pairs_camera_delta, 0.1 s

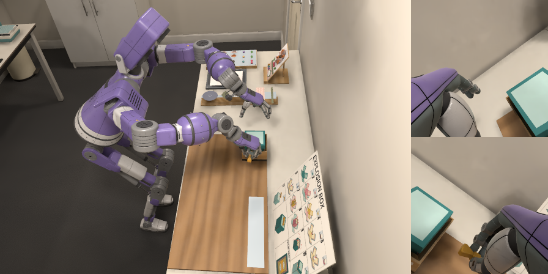R 183 74 1525, 9 70 70, 99 0 -12, 6, tips 16 35 124, 24 56 125, 7 56 125, -10 43 56. L 220 -97 1658, 11 70 71, -99 0 15, 96, tips 15 12 123, 24 -105 125, 7 -107 125, -10 -40 66. Base. Camera 1269, -10 -70 -71

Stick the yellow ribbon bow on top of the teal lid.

R: position x=+13 y=-43 z=+31 rotation rx=+0.4 ry=-0.3 rz=-0.8 grip=-6 thumb thumb_x=+1 thumb_y=+9 thumb_z=-3 index index_x=-1 index_y=-5 index_z=-2 middle middle_x=+0 middle_y=-5 middle_z=-3 ring ring_x=+0 ring_y=+0 ring_z=+0 | L: position x=+5 y=-46 z=+30 rotation rx=-0.2 ry=-0.5 rz=+0.4 thumb thumb_x=+0 thumb_y=+0 thumb_z=+0 index index_x=+0 index_y=-1 index_z=+0 middle middle_x=+0 middle_y=+0 middle_z=+0 ring ring_x=+0 ring_y=+0 ring_z=-1 | base forward=+0 left=+0 turn_left=+0.0
